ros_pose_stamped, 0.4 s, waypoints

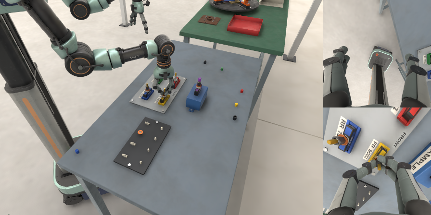R 486 -231 885, 0 0 -100, 99 -15 0, 1, tips 0 -9 145, 12 8 146, -12 9 147. L 509 259 994, 0 0 -100, 31 -95 0, 126, tips 0 75 145, 12 -74 147, -12 -74 147. Base. Camera 231 -929 1512, 23 67 -70, 94 -33 0
right_pose: {position: {x: 0.4856, y: -0.2314, z: 0.8849}, orientation: {x: -0.758, y: -0.652, z: -0.002, w: 0.001}}
right_gripper: {position: 0.0007}
right_thumb: {thumb_x: 0.0000, thumb_y: -0.0093, thumb_z: 0.1452}
right_index: {index_x: 0.0115, index_y: 0.0084, index_z: 0.1465}
right_middle: {middle_x: -0.0115, middle_y: 0.0087, middle_z: 0.1467}
left_pose: {position: {x: 0.5088, y: 0.2586, z: 0.9941}, orientation: {x: 0.987, y: 0.159, z: 0.002, w: 0.000}}
left_gripper: {position: 0.1261}
left_thumb: {thumb_x: 0.0000, thumb_y: 0.0751, thumb_z: 0.1455}
left_index: {index_x: 0.0115, index_y: -0.0741, index_z: 0.1465}
left_middle: {middle_x: -0.0115, middle_y: -0.0741, middle_z: 0.1465}
base: {forward: 0.0000, left: 0.0000, turn_left: 0.000}

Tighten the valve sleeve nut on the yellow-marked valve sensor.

right_pose: {position: {x: 0.4861, y: -0.2299, z: 0.8850}, orientation: {x: -0.910, y: -0.416, z: -0.002, w: -0.001}}
right_gripper: {position: 0.0000}
right_thumb: {thumb_x: 0.0000, thumb_y: 0.0081, thumb_z: 0.1370}
right_index: {index_x: 0.0115, index_y: -0.0041, index_z: 0.1410}
right_middle: {middle_x: -0.0115, middle_y: -0.0049, middle_z: 0.1409}
left_pose: {position: {x: 0.5090, y: 0.2587, z: 0.9940}, orientation: {x: 0.987, y: 0.159, z: 0.001, w: 0.000}}
base: {forward: 0.0001, left: 0.0000, turn_left: 0.000}
